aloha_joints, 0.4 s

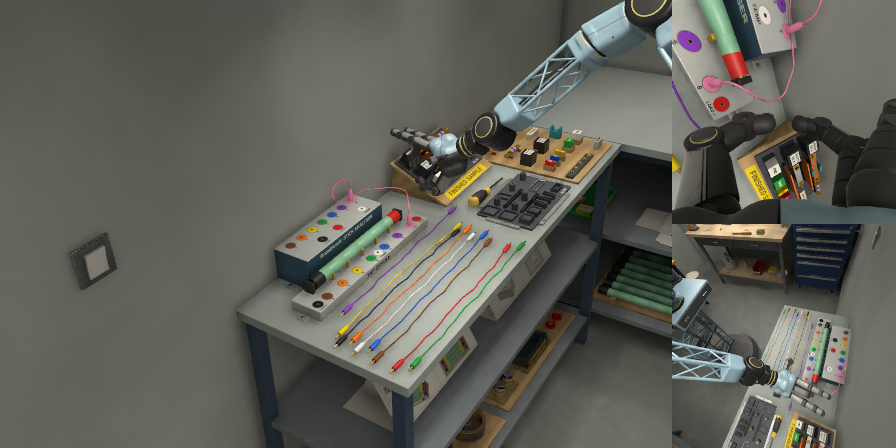R joints 50 57 39 100 5 -16 -25, 910 -269 154, 80 -2 -60, 56 -35 75, 19, tips 0 -22 157, 30 125 157, 0 20 160, -30 123 159. Torso joints 605. Base. Camera 141 1331 1099, 46 -71 -52, -86 -51 -7
[0.878, 0.987, 0.675, 1.739, 0.085, -0.271, -0.430, 0.12, 0.000, -0.022, 0.157, 0.030, 0.125, 0.157, 0.000, 0.020, 0.160, -0.030, 0.123, 0.159, 0.605, 0.000, 0.000, 0.000]

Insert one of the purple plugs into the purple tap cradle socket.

[0.637, 0.890, 0.307, 1.589, 0.089, 0.172, -0.530, 0.12, 0.000, -0.022, 0.158, 0.030, 0.125, 0.157, 0.000, 0.020, 0.160, -0.030, 0.126, 0.156, 0.605, 0.000, 0.000, 0.000]
